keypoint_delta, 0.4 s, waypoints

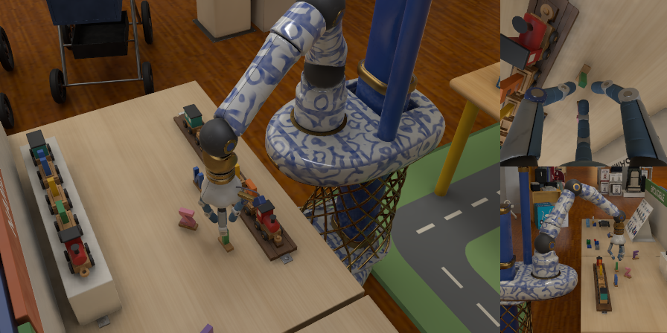R -60 888 740, 0 100 1, -85 1 -53, 28, tips 0 -22 146, 19 11 146, -19 11 147. Base. Camera 1796, 0 70 72, 100 0 0

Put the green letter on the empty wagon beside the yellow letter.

R502526501497499496505499501i500499500m500501500 B500500500
